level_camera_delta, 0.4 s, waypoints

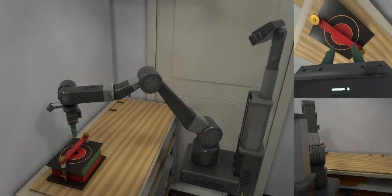R -355 658 994, 0 100 0, -40 0 92, 44. Base. Camera 896, 0 43 90, 100 0 0

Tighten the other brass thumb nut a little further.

R508505525500421501500 B500500500
